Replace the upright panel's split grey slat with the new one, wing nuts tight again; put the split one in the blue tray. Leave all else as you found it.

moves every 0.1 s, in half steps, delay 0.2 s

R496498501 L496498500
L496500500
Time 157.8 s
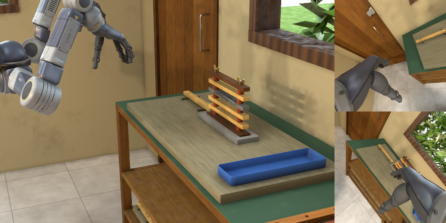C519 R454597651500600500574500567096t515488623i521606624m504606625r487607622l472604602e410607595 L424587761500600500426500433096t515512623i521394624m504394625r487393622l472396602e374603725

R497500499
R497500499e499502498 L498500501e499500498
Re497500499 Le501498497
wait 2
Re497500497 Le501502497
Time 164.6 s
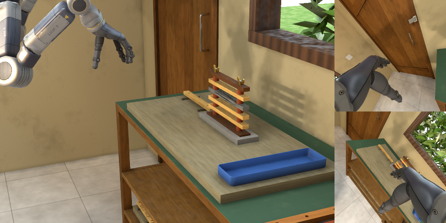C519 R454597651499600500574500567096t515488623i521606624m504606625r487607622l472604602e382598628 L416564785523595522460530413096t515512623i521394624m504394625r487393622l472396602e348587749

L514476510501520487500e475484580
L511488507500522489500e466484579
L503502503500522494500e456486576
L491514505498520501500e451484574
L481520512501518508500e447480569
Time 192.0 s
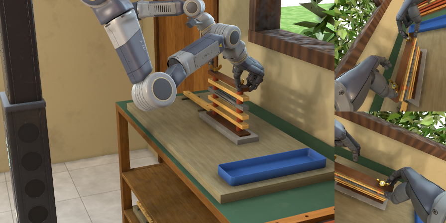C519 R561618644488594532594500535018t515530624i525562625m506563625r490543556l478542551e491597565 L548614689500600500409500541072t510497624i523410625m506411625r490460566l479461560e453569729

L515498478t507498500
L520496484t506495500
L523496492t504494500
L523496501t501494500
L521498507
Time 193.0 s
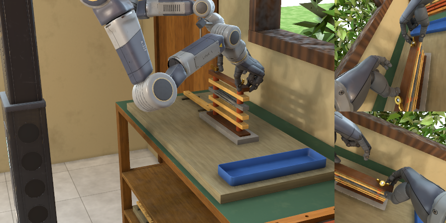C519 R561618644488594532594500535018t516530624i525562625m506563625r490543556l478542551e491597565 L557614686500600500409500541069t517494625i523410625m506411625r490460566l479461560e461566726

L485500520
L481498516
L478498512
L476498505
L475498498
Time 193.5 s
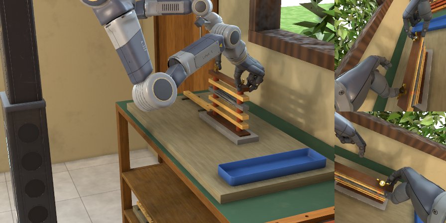C519 R561618644488594532594500535018t516530624i525562625m506563625r490543556l478542551e491597565 L555614691500600500409500541070t516496624i523410625m506411625r490460566l479461560e458567727

L475500492
L478500485
L483498482
L488498478
L495500476e508496497
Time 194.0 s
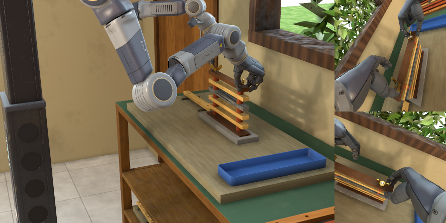C519 R561618644488594532594500535018t516530624i525562625m506563625r490543556l478542551e491597565 L549614691501600500409500541070t515496624i523410625m506411625r490460566l479461560e453569729

L503500477e515492495
L506498485
hold
hold
hold
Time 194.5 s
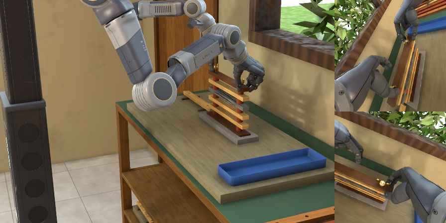C519 R561618644488594532594500535018t516530624i525562625m506563625r490543556l478542551e491597565 L549614685500600500409500541070t515496624i523410625m506411625r490460566l479461560e455568728

Rt503521493i497488496m500491496 L496484498
Rt501505499i499497499m500498499 L494470498
Rt500499500i500501500m500501500 L494468498
R498496499t500498500i501502500m500502500 L494472498
R500480494t500497500i501503500m500503500 L496482498
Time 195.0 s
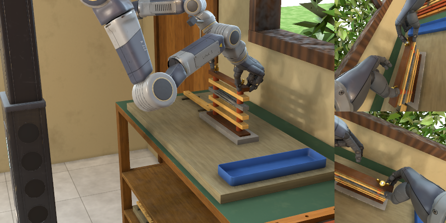C519 R561618644488594532594500535019t516529624i524563626m506563625r490543556l478542551e491597565 L549611685500600500409500541070t515496624i523410625m506411625r490460566l479461560e455567729

R504462486t500495500i500505500m500505500r500499501l500500501
R503454482t500493500i499508500m500507500r500498504l501498503
R502460486t500495500i499506500r500499503l501497504
R501476492r500498506l500499504
Rr500499504l500500502
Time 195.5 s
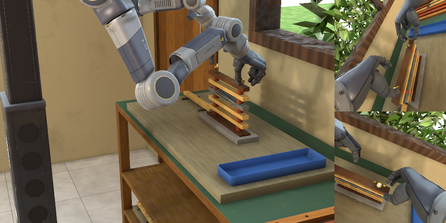C519 R562612642488594532594500535031t515523625i525569626m506569625r490542557l478542552e493596564 L549607685500600500409500541070t515496624i523410625m506411625r490460566l479461560e455566730

Rr500500504l500500502
Rr500500503
Rt500497500i500503500m500504500l500500502 L496494498
R496498505499494497500t500489500i500512500m500512500r500500502 L496476498
R496496509497488497500t500484500i500516500m500516500r500500502l501500502 L497458503498498499500t500494500i500506500m500504500
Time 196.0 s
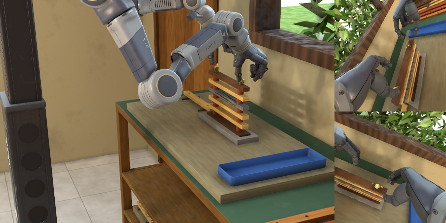C519 R563609641488594532594500535037t515521625i524572626m506572625r490541563l478540557e495595563 L549607685500600500409500541070t515496624i523410625m506411625r490460566l479461560e455566729

R496494516494480493500m500513500 L492466510494488500500t500486500i500513500m500512500
R493492521490474492500r500499501 L488482519489478500500i500513500m500512500e483500510
R492492525489470491500l500499501 L486498524487472501500t499488500i500512500m500512500
R491492527489470489500 L485510526485468500500t500498500i500501500m500501499
R491492527491470490500 L483514525485466500500t500489498i500505499m500505498r500499498l500500498
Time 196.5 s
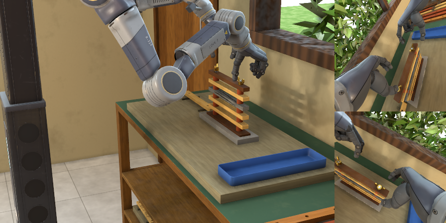C519 R562608644488596526588498548068t515505625i524588626m506589625r490541566l479540559e499593564 L547600687501600496406502533050t516485624i524421625m506420626r490460566l479461560e453565731

R492492525491470490500e533476503 L483514525485466500500t500498500i500503500m500504500r500499500l500501500
R493492523491470490500 L483514525485468500500t500498501m500504501
R493492523491470490500 L483514525484468502500t500501501i500499501m500499501r500500501l500500501
R492492525489470491500 L483516525484466502500t501487497i500505499m500505498r500500498l500499499e472522495
R492492525489470491500 L484516524485466500500t500499500i500499500m500501500r500501500l500499500
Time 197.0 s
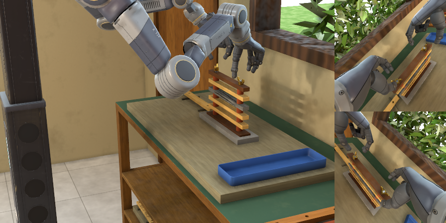C519 R561606651492599513570496572070t515504625i524589626m506589625r490540566l478539560e507587565 L544604694504598482400504502035t515477624i523428625m506428625r490459566l479461559e444572732

R490492524491470490500 L484514524487468501500t500502500i500501500
R492494520492474492500 L485512522487472501500
R495496513494482493500 L489510517491480501500
R497496507497488497500 L492506510496488500500
R497498503498494499500 L494502504498492499500
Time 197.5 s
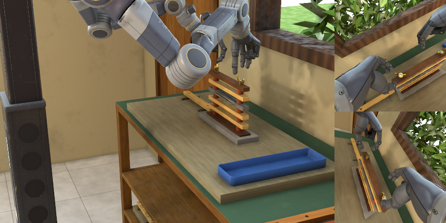C519 R559605657498600502547499588070t515504625i524589626m506589625r490540566l478539560e514581568 L540608700510595470404501472033t515476624i524429625m506429625r490460566l478461559e436579729

R497498501498496499500 L497500501498496499500
hold
R498498499 L498498499500500500500
hold
hold
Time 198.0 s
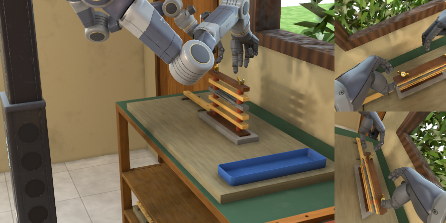C519 R559604658500600500541500591070t515504625i524589626m506589625r490540566l478539560e515579570 L539609702512594468406500465034t515477624i524429625m506429625r490460566l478461559e434581728

hold
hold
hold
L497500497
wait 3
R496512498501500498500 L500512494
R496524498 L503526488500498500500
R497528497 L502532486
R497528497 L501532487
R497526497 L503526488e504504495
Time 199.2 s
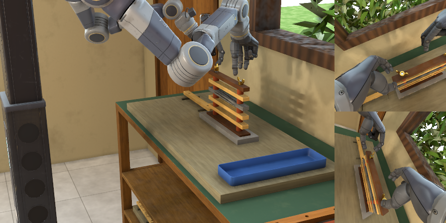C519 R559607658500600500541500591070t515504625i524589626m506589625r490540566l478539560e514581569 L540612701513594468407500464034t515477624i524429625m506429625r490460566l478461559e434583726

R498522499 L502520490
R498514499 L500510496
hold
R498498499
Lt500497500i500503500m500504500
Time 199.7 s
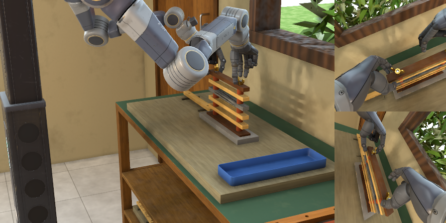C519 R559614658500600500541500591070t515504625i524589626m506589625r490540566l478539560e511583569 L541619698513594468407500464034t515477624i524429625m506429625r490460566l478461559e434585724

Lt500496500i500504500m500505500
Li500504500m500505500
Lt500497500i500504500m500505500
Lt500497500i500504500m500505500
Li500504500m500505500
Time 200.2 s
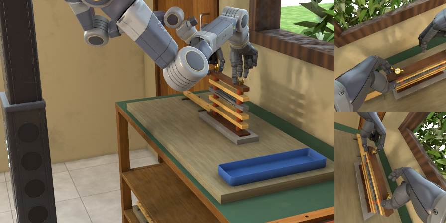C519 R559614658500600500541500591070t515504625i524589626m506589625r490540566l478539560e512583569 L541618698513594468407500464026t515474624i523433625m506433625r490460566l478461559e434585724

Lt500501500i500504500m500501500
Li500502500
Lt501489497i499504498m500506497r500499499l501500499
Lt502476493i499509497m500511495r500500497l501500497
Lt503469489i498514495m499515493
Lm499515493r500500497
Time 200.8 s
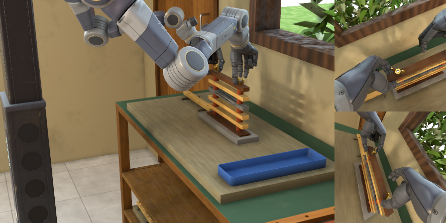C519 R559614658500600500541500591070t515504625i524589626m506589625r490540566l478539560e512583569 L541618698513594468407500464020t515472624i523437625m506437625r490460565l479461559e434585724

Li498515495m499516493r500500497l500500498
Lr500500497l500500498
Lr500500497l501499498
Lr500500497l501499498
R502498494
R508498490 Lr500499498l500500498
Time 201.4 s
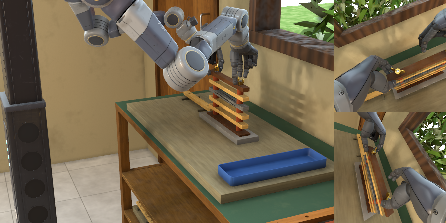C519 R559614658500600500541500591070t515504625i524589626m506589625r490540566l478539560e512583569 L541618698513594468407500464018t515471624i524438625m506438625r491460560l479460554e433585724

R512498488
R514500488
R512500492 Lr499499499l500499499
R513498495
R513498499
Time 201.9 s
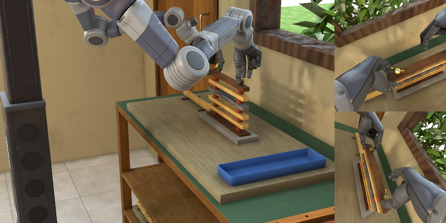C519 R562614656500600500541500591070t515504625i524589626m506589625r490540566l478539560e512583569 L541618698513594468407500464018t515471624i524438625m506438625r491459558l479460552e434585724

R513498501 Lr500499499l500499499
R514498504t498501500e513486505
R513498505t496503500 L497500497
R511498509
R511498511t494505500
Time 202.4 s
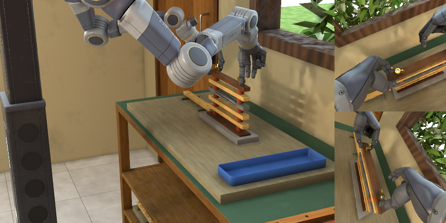C519 R565613657500600500541500591073t519501624i524589626m506589625r490540566l478539560e514581569 L541618698513594468407501464018t516470624i524437625m506437625r490458556l478458551e434584724

R507498514t494507500
R504498517t494509500
R499498519t496509500
R495498522t498509500
R487498521t501508501
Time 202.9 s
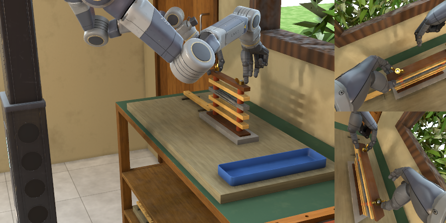C519 R568614660500600500541500591073t512501624i524589626m506589625r490540566l478539560e516579572 L541618698513594468407500464018t516471624i524437625m506438625r490458556l478458551e434584724

R480498518t503507501
R475498513t504505501
R474498506t505503501
R473500497t506501500
R473500491t506499500
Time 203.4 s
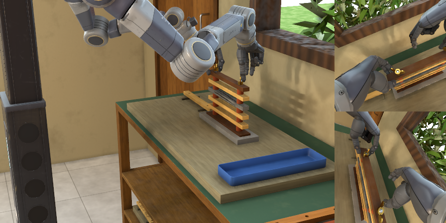C519 R564613664501600500541500591065t510509624i524589626m506589625r490540566l478539560e516579575 L540618698513594468407500464018t515471624i524438625m506438625r490458556l478458551e433585724

R478500486t506498500
R482500482t506496500
R490500476t505494500
R495500474t504493500
R503500473t502492500
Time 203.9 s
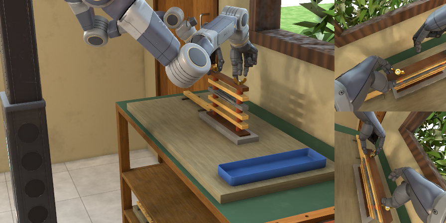C519 R559613662501600500541500591063t516511625i524589626m506589625r490540566l478539560e513582572 L540618698513594468407500464018t515471624i524438625m506438625r490458556l478458551e433585724

R508500475t499492500e502498486
R517500481t497493499
R521498485t496495499
R523498492t495497499
R522498498t495498500
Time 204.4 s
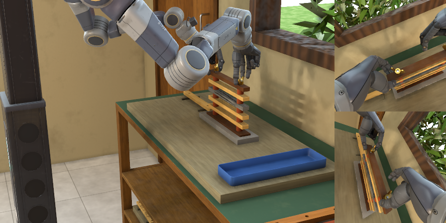C519 R561614656500600500541500591071t520503624i524589626m506589625r490540566l478539560e512583568 L540618698513594468407500464018t516471624i524438625m506438625r490458556l478458551e434585724

R520498504t494499500
R518498509t494501500
R513498516t494503500
R509498519t494505500
R503498523t495507500
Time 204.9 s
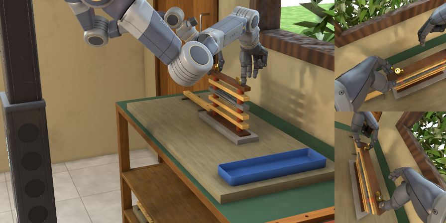C519 R567614657500600500541500591076t517498624i524589626m506589625r490540566l478539560e515580570 L541618698513594468407500464018t516471624i524438625m506438625r490458556l478458551e434585724

R497498523t497508500
R487498521t499508501
R482498518t502507501
R477498514t503507501
R472498510t505506501
